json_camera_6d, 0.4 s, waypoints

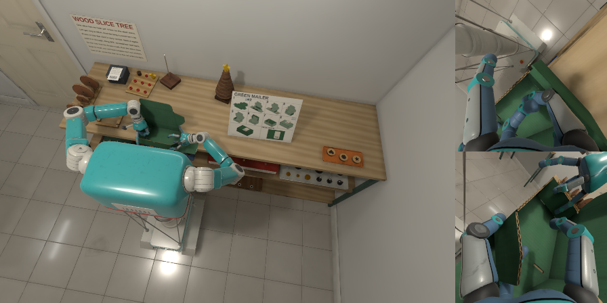R -343 -70 1513, -91 6 41, 13 -89 43, 126, tips 0 -58 123, 46 0 123, 0 101 104, -16 0 121. L -524 -96 1494, 1 69 72, -97 -16 17, 0, tips 0 -10 108, 73 0 123, 0 5 91, -64 0 127. Base. Camera 2176, 5 -44 -90
{"right": {"position": [-0.343, -0.070, 1.513], "rotation": [-0.393, -0.446, -0.804, 0.132, -0.893, 0.430], "gripper": 0.126, "thumb": [0.000, -0.058, 0.123], "index": [0.046, 0.000, 0.123], "middle": [0.000, 0.101, 0.104], "ring": [-0.016, 0.000, 0.121]}, "left": {"position": [-0.524, -0.096, 1.494], "rotation": [-0.234, 0.704, -0.671, -0.972, -0.163, 0.168], "gripper": 0.000, "thumb": [0.000, -0.010, 0.108], "index": [0.073, 0.000, 0.123], "middle": [0.000, 0.005, 0.091], "ring": [-0.064, 0.000, 0.127]}, "base": [0.000, 0.000, 0.000]}

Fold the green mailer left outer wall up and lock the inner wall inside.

{"right": {"position": [-0.341, -0.066, 1.519], "rotation": [-0.385, -0.453, -0.804, 0.137, -0.890, 0.435], "gripper": 0.126, "thumb": [0.000, -0.065, 0.123], "index": [0.046, 0.000, 0.124], "middle": [0.000, 0.097, 0.108], "ring": [-0.021, 0.000, 0.118]}, "left": {"position": [-0.527, -0.093, 1.502], "rotation": [-0.233, 0.695, -0.680, -0.972, -0.150, 0.179], "gripper": 0.000, "thumb": [0.000, -0.025, 0.087], "index": [0.073, 0.000, 0.123], "middle": [0.000, 0.009, 0.092], "ring": [-0.066, 0.000, 0.127]}, "base": [0.000, 0.000, 0.000]}
